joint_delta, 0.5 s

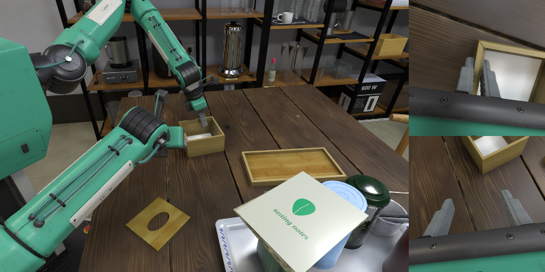R joints 75 -9 -78 87 94 -61 145, 388 329 158, -33 64 -69, 84 53 8, 70. L joints 38 120 -71 128 74 -48 76, 293 615 52, 16 21 -96, 80 -60 0, 11. Torso joints 512. Camera 799 -69 573, -49 66 -57, 81 59 0

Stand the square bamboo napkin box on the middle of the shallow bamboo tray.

R419441452461397635621500 L511490500527476485523489
